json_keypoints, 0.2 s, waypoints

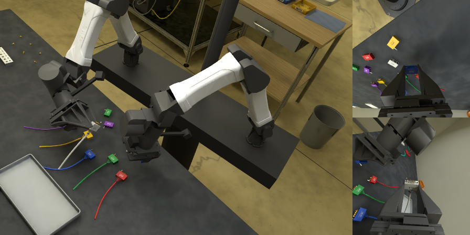R 500 -66 985, 35 92 -17, 64 -10 76, 31. L 390 58 856, 11 -23 -97, 50 86 -15, 31. Camera 922 369 1659, -65 -30 -70, -57 80 19
{"right": {"points": [458.2, -176.9, 1005.7, 483.2, -63.6, 966.0, 516.1, -68.7, 1004.8]}, "left": {"points": [376.9, 86.1, 971.6, 402.9, 80.1, 851.8, 377.4, 36.2, 859.5]}}

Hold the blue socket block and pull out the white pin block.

{"right": {"points": [457.7, -175.9, 1005.7, 485.2, -63.3, 967.2, 515.0, -68.0, 1002.3]}, "left": {"points": [377.6, 86.9, 952.2, 402.5, 78.9, 832.8, 379.4, 39.1, 839.7]}}
